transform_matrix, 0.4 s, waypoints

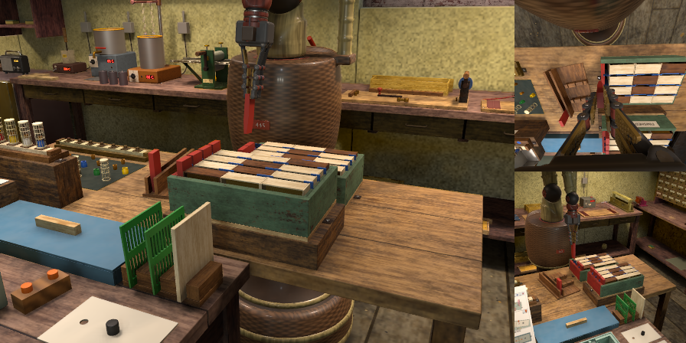R 330 35 980, 16 -2 -99, -2 100 -2, 13. Base. Camera 1450 569 1211, -85 -40 -35, -42 91 -2
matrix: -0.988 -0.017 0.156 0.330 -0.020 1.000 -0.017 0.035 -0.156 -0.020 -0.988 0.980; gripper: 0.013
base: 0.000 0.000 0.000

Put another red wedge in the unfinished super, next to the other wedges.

matrix: -0.986 -0.005 0.169 0.328 -0.006 1.000 -0.004 0.058 -0.169 -0.004 -0.986 0.959; gripper: 0.007
